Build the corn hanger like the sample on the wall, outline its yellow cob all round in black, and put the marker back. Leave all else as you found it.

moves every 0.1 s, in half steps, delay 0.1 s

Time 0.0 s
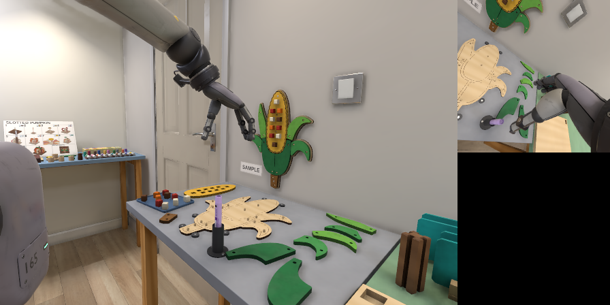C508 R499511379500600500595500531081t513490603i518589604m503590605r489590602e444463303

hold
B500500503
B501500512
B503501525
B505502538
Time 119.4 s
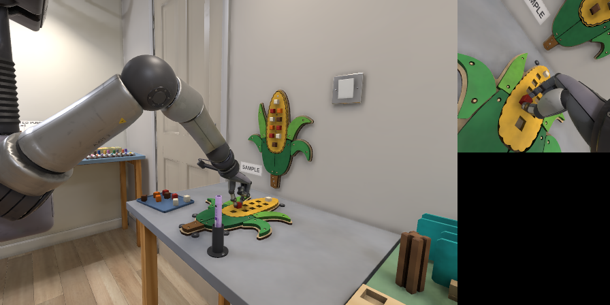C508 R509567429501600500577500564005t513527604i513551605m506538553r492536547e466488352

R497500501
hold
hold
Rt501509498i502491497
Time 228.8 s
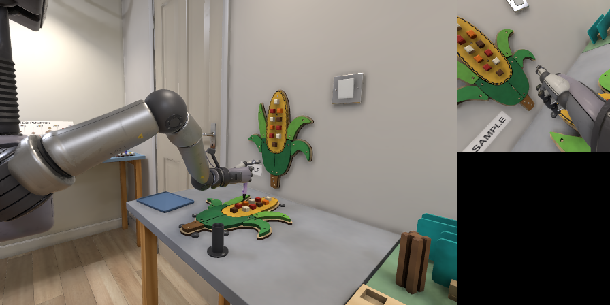C508 R519545456539500592592500461000t545584565i519538547m504537545r490536542e467498372

R479500484
R479500484
R479500484
R479500484
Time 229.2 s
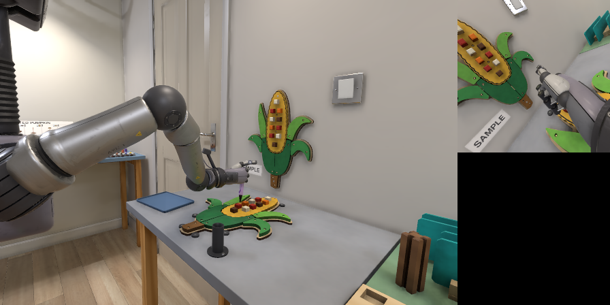C508 R516545454539500592592500461000t545584565i519538547m504537545r490536542e467497371

R481500485
R481500485
R481500485
R479500484
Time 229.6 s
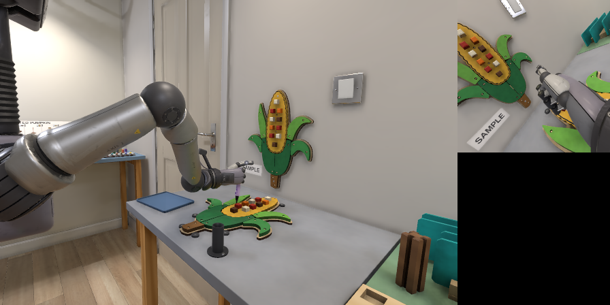C508 R513545451539500592592500461000t545584565i519538547m504537545r490536542e467495369

R480500482
R480500482
R482500483
R482500483
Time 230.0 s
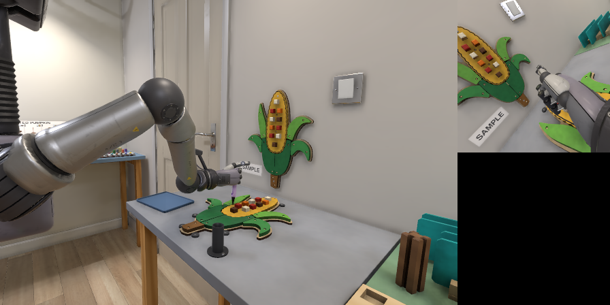C508 R510545448539501592592500461000t545584565i519538547m504537545r490536542e466494367

R484500484
R488500489
hold
R497500498
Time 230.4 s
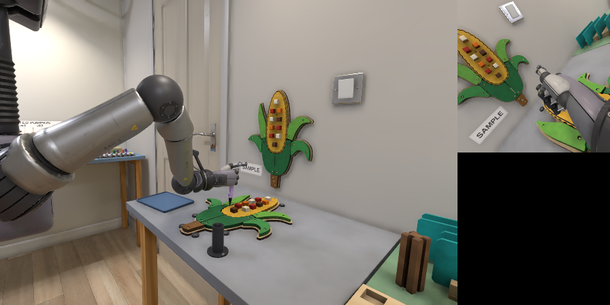C508 R508545446539500592592500461000t545584565i519538547m504537545r490536542e466493366

hold
hold
R497500498
R494500494
R492500491
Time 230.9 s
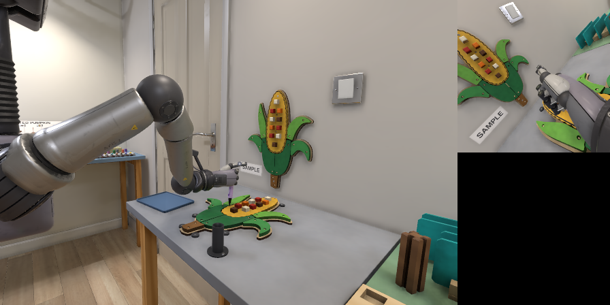C508 R507545445539500592592500461000t545584565i519538547m504537545r490536542e466493366

R489500487
R487500486
R487500483
R487500483
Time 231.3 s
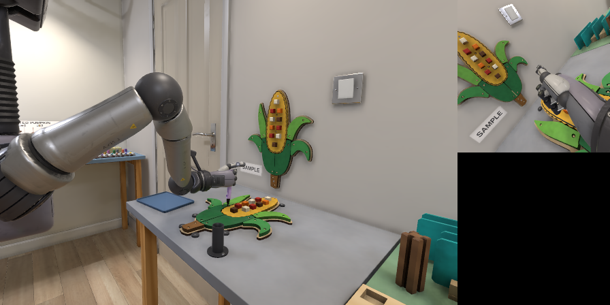C508 R506545443539500592592500461000t545584565i519538547m504537545r490536542e466492364

R488500481
R488500481
R490498481
R490500481
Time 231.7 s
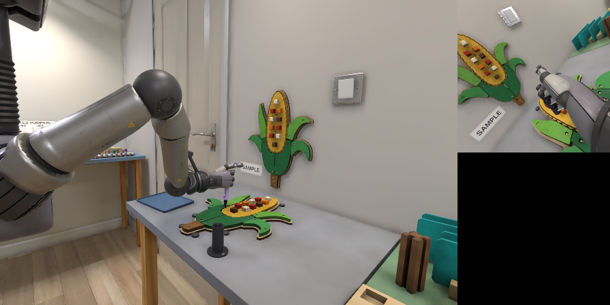C508 R504545440539500592592500461000t545584565i519538547m504537545r490536542e466491362

R491500483
R493500484
R495500484
R498500483
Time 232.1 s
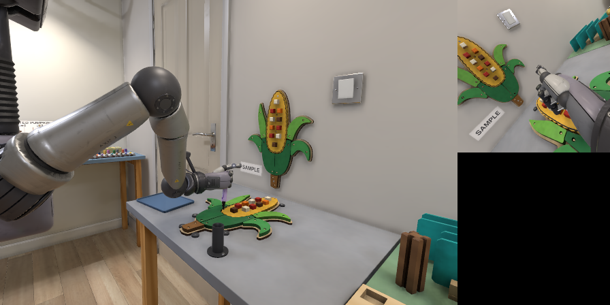C508 R503545437539500592592500461000t545584565i519538547m504537545r490536542e466490360

R498500483r500502497
R500500484
R502500485
R502500488
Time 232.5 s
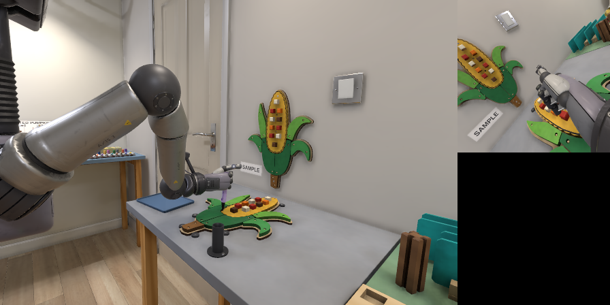C508 R502545434539500592592500461000t545584565i519538547m504537545r490536542e467490358

hold
hold
hold
hold
R499484502
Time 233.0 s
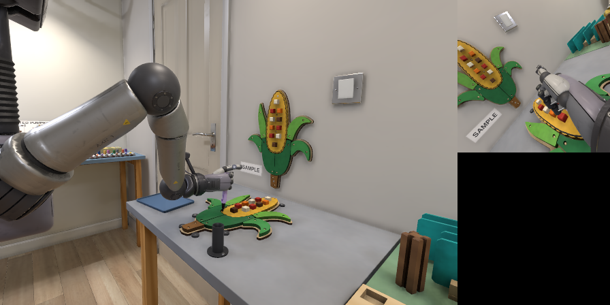C508 R503545433539500592592501461000t545584565i519538547m504537545r490536541e467489357

R504468505
R521456519
R543456534
R569468553
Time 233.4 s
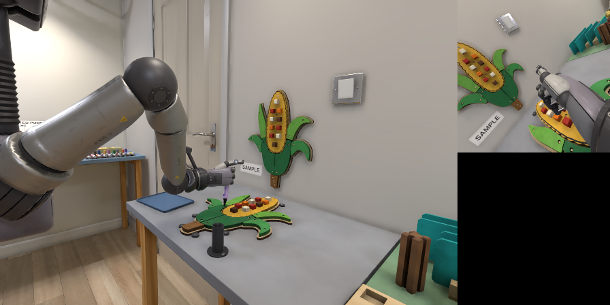C508 R505540434539500592592500461000t545584565i519538547m504537545r490536541e466488355

R588482568
R597494576
R603498579
R603498579
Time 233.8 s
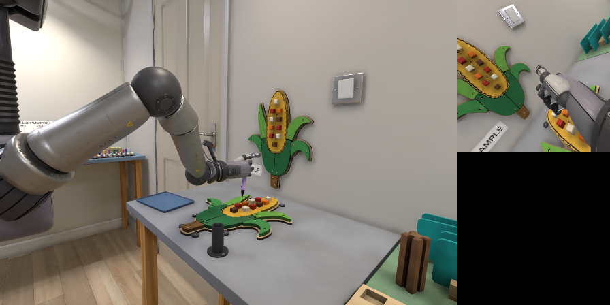C508 R520537446539500592592500461000t545584565i519538547m504537545r490536541e467490360

R603498579
R602498576
R599500577
R584512566
